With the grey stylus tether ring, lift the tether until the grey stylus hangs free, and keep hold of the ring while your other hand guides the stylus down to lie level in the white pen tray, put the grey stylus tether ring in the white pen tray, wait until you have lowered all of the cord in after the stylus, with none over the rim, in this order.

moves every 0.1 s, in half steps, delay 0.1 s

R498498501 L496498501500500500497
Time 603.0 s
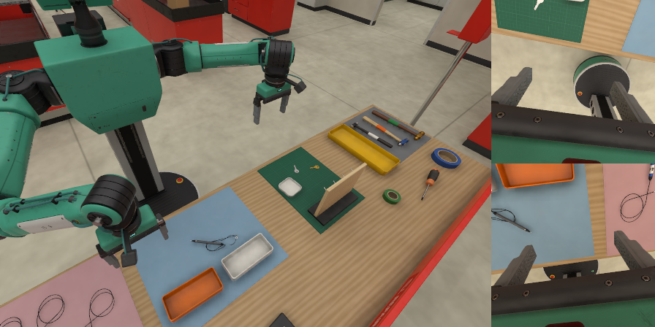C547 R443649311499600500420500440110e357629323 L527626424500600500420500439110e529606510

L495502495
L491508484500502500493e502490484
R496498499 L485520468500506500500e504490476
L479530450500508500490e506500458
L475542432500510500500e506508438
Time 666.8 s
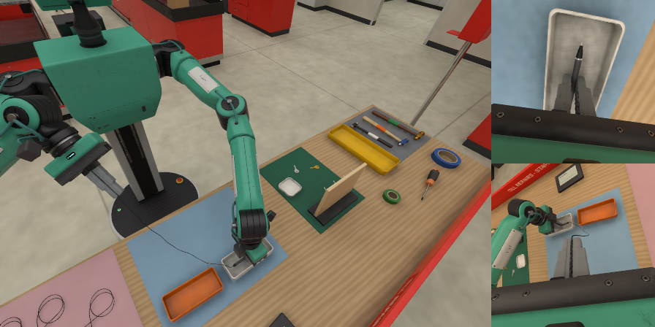C547 R436612327563569466426541446002e329624318 L511693326500600501560501420007e494617416

hold
hold
L499496504
L499494504500500500510
hold
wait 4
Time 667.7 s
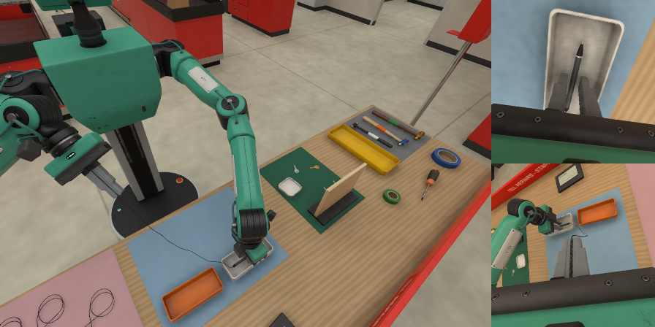C547 R436612327563569466426541446002e329624318 L511692326500600501560501420017e494617416

hold
L499488504
L499478504
L501462504
L501448506500500500503
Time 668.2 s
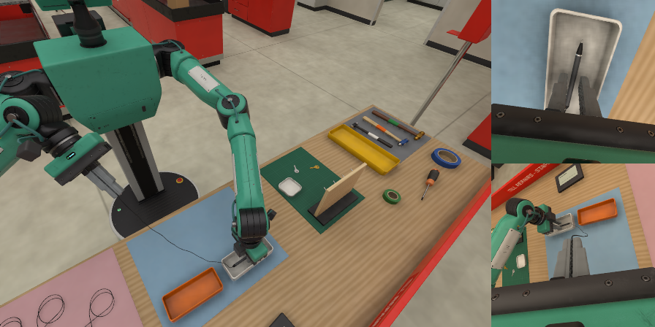C547 R436612327563569466426541446002e329624318 L511690326500600501560501420017e495615416

R503496503 L507436516498500500500
R509492504 L512436529498500501506
R525484506 L522440546495500503500
R542476506 L529448562495500503507
R562466506502500500500 L538454577493500504500
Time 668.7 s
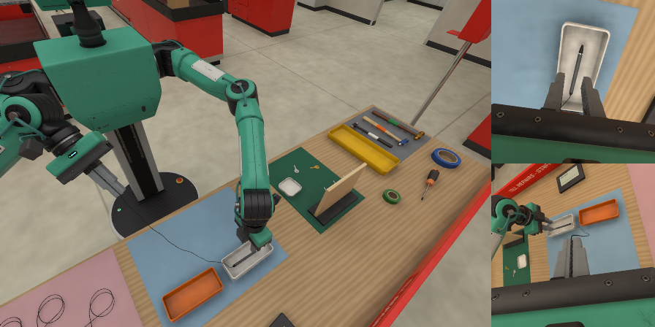C547 R438611327563569466426541446002e332623318 L514676331499600499560499420024e504606424

R576456508502498499500 L540458583493500504507
R585450507502498499500 L543462588493500504500
R587448506502500499500 L541462588493500504506
R589450506502500499500 L541462588493500504500
R591456507502498499500 L541462590493500504507e537484595
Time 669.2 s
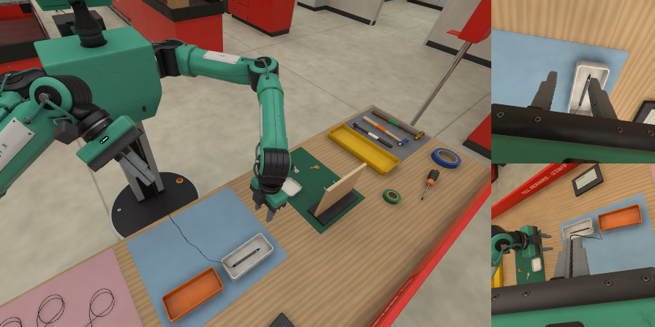C547 R458600328564570468427542446002e353615320 L524665353496600492560495420044e521598450

R593464505502498499500 L543462590493500504500e531486596
R596470504502500499500 L541460588493500504506e525492594
R598478502503500497500 L537464580493500504500e519498587
R598484500 L532466573493500504500
R599490498502498499500 L526472557495500503500
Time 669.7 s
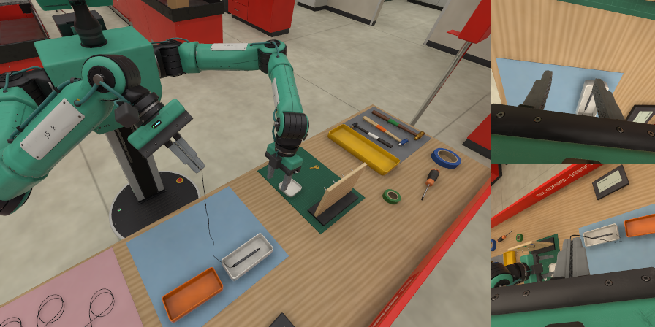C547 R484591329564571471427544447002e375606328 L535655376493598484560491421057e529595477

R597490500502498499500 L519480543498500501500
R584492499e561468545 L509488525
R568492497501500496500e552472541 L503492513500500500503
R546492496
R527496498 L496498501500500500500
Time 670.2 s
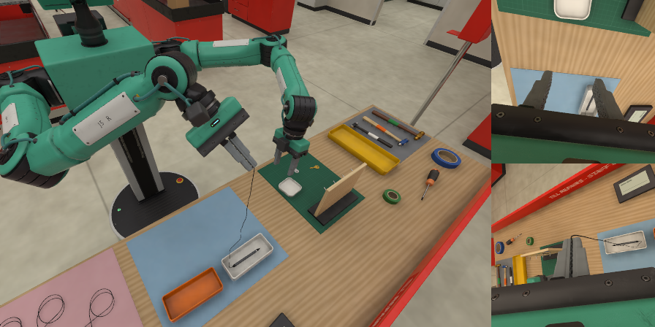C547 R509589330565571473428545447002e393598340 L539651386491598481560490421058e530595488

R512496501
hold
hold
hold
hold
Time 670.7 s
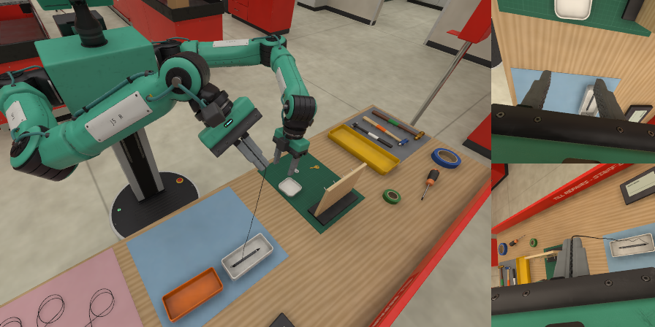C547 R513589330566571473429546447002e396596343 L539651386491598481560490421060e530595488

hold
hold
hold
R492496498 L496496499
L495496497
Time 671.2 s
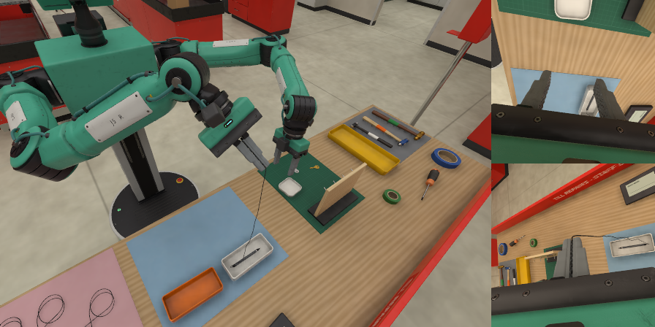C547 R513589329566571473429546447002e396596342 L539651386491598481560490421060e530595488

hold
hold
R496498501
hold
hold
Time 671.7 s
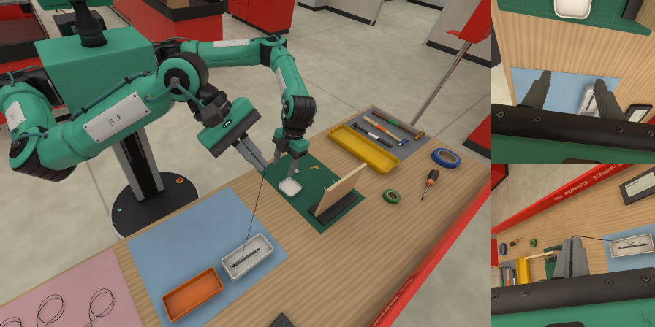C547 R513589329566571473429546447002e396597342 L539651385491598481560490421060e530595488

R500508502
R503520505502500500500
R510536511
R513548513500500502500
R515558516500500502500
